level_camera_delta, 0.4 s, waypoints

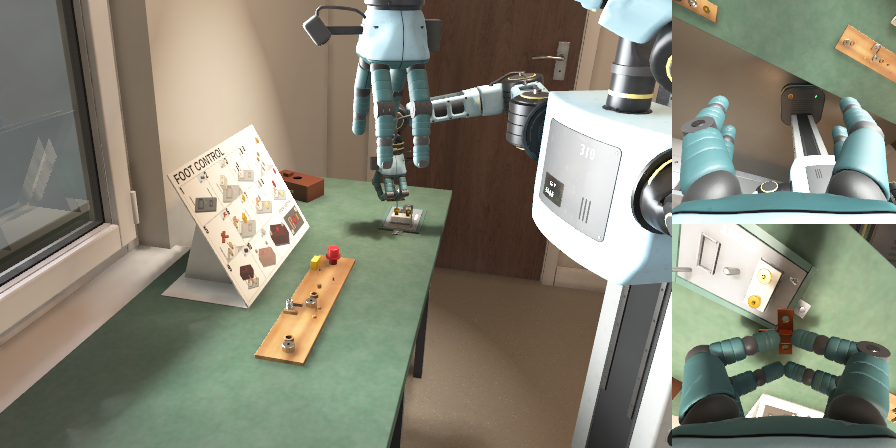R 145 541 1415, 0 100 0, 26 0 -96, 8, tips 19 -11 109, 19 14 110, -19 7 109, -19 -7 108. L 59 165 629, 0 100 0, -16 0 99, 112, tips 19 66 131, 19 -66 131, -19 -66 131, -19 66 131. Base. Camera 617, 1 39 92, 100 -2 0

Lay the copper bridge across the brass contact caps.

R519501537501548500492t500502498i500497497m500499499r500501499 L500500500500500500500 B500500500
